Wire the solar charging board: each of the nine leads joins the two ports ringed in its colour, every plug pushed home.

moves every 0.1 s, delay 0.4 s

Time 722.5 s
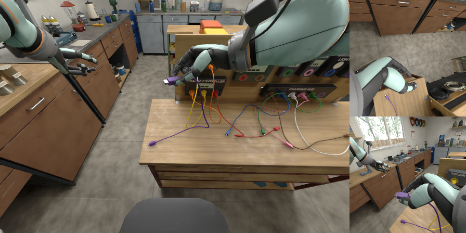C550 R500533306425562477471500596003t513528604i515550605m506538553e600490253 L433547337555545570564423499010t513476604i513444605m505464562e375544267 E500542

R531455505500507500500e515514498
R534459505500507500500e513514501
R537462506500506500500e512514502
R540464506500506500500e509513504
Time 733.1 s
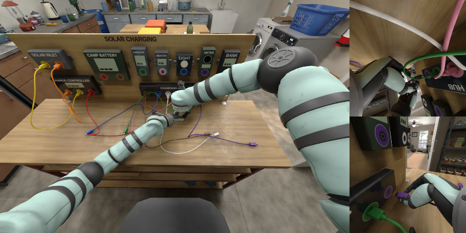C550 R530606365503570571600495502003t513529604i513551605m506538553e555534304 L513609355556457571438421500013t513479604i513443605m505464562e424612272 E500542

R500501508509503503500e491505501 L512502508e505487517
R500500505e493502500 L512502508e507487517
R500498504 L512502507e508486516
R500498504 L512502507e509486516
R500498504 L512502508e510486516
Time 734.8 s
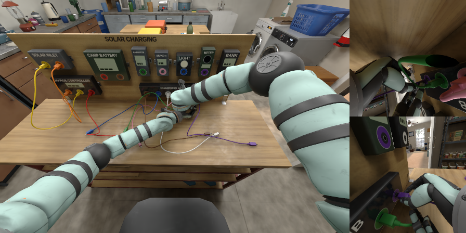C550 R529606371503562578600499497003t512529604i513551605m506538553e551536304 L524612363556457571438421500013t513479605i513443605m505464562e430602285 E500542

L508493502t500497500i501506500
Lt500496500i501506500
L500498499t500496500i501506500
Rt506523490 Lt500497499i500504499
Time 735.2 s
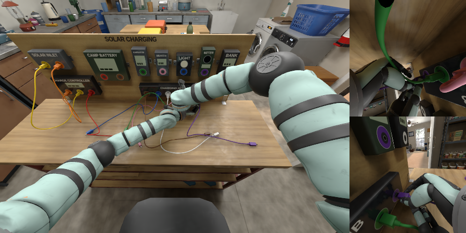C550 R529606371503562578600499497003t512529604i513551605m506538553e551536304 L528608365556457570438421500002t513471604i513448606m505464562e434600287 E500542

Lt501491497i502511496m500500498
Lt501485495i503516494m500500497
R500499502 L499499502t501483494i503517493
R500499503 L498500505i502517493m500500497
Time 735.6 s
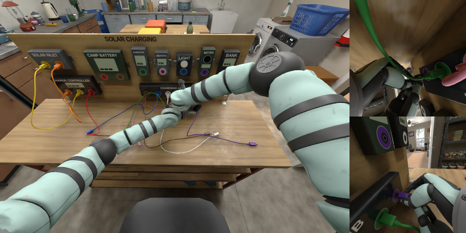C550 R529606371503562578600499497003t511529604i513551605m506538553e551536304 L530607366556457571438421500000t513469605i514453606m505464562e436599288 E500542

R500499504 L497500507t501483493i500519492m500500497
R500499504 L497499508
R499499504 L497498508m500500497
L497498510
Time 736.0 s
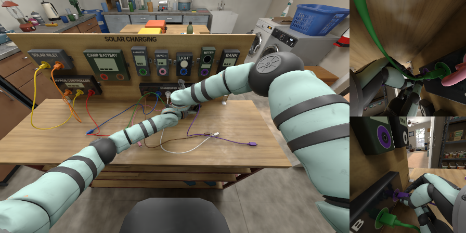C550 R529606371503562578600499497003t513529604i513551605m506538553e551536305 L529607367556456570438421500000t512467604i515454606m505464559e435598289 E500542

R500499505 L497498511
R499499505 L497498512m500500498
R499499502 L497498510
hold
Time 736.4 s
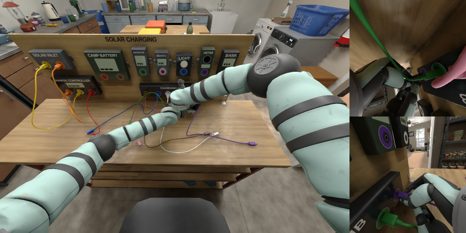C550 R529606373503562578600499497003t513529604i513551605m506538553e550537305 L529607369556456570438421501000t510466604i514454606m506463556e435596291 E500542

Lm500499498
hold
hold
R499498501t501513496i502487496 L498499503t504487495i503517493m500500501
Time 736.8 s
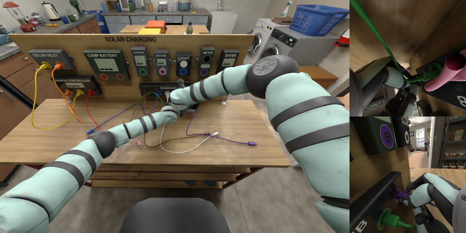C550 R529606374503562579600499497003t513529604i513551605m506538553e550538306 L529607370557457570438421501000t510465604i513454606m506463554e435593293 E500542

R499498500t500501500i500499500 L498500498t504497499i501506497m500501504
Rt500499500i500501500 L498500498t503508501i500495499m500502507
R499497499t501498500i500501500 L496500498t502511500i498490499m500500505
R499489493t501498500i500501500 L489503496t502511500i499489499m500500504
R499478486t501497500i500502500 L481504491t501510500i499490499
